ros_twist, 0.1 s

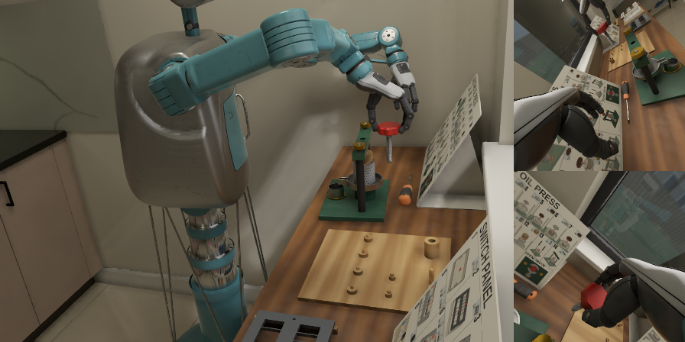R 527 -119 270, 0 0 -100, 94 -34 1, 48, tips 15 15 124, 24 77 126, 6 78 125. L 615 233 202, 0 0 -100, -33 94 0, 58, tips 15 -10 125, 24 -83 125, 7 -83 126. Base. Camera 380 -1303 680, -14 91 -39, 99 10 -12

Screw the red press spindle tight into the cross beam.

right_twist: {linear: {x: -0.078, y: 0.198, z: 0.106}, angular: {x: 0.03, y: 0.02, z: 0.05}}
right_gripper: {position: 0.033}
right_thumb: {thumb_x: 0.000, thumb_y: 0.000, thumb_z: 0.000}
right_index: {index_x: 0.000, index_y: 0.000, index_z: 0.000}
right_middle: {middle_x: 0.000, middle_y: 0.000, middle_z: 0.000}
left_twist: {linear: {x: 0.000, y: 0.000, z: 0.000}, angular: {x: 0.00, y: 0.00, z: 0.00}}
left_gripper: {position: 0.058}
left_thumb: {thumb_x: 0.000, thumb_y: 0.000, thumb_z: 0.000}
left_index: {index_x: 0.000, index_y: 0.000, index_z: 0.000}
left_middle: {middle_x: 0.000, middle_y: 0.000, middle_z: 0.000}
cmd_vel: {linear: {x: 0.000, y: 0.000}, angular: {z: 0.00}}
